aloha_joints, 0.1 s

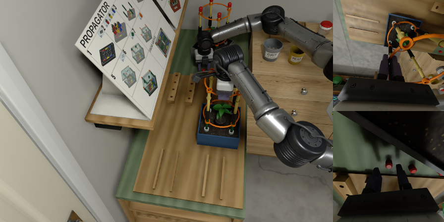R joints 98 68 -118 71 100 -71 90, 517 -600 47, 0 0 -100, -100 -1 0, 38. L joints 109 -6 -84 61 105 -102 55, 525 -124 335, -1 0 -100, -26 -97 1, 7. Torso joints 252. Base. Camera 726 545 1093, 1 -63 -77, -100 7 -7
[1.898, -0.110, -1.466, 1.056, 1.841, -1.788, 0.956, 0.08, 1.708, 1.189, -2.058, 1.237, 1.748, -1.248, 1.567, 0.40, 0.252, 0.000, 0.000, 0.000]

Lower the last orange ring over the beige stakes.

[1.887, -0.106, -1.478, 1.068, 1.845, -1.773, 0.959, 0.00, 1.707, 1.189, -2.058, 1.236, 1.748, -1.247, 1.567, 0.40, 0.252, 0.000, 0.000, 0.000]
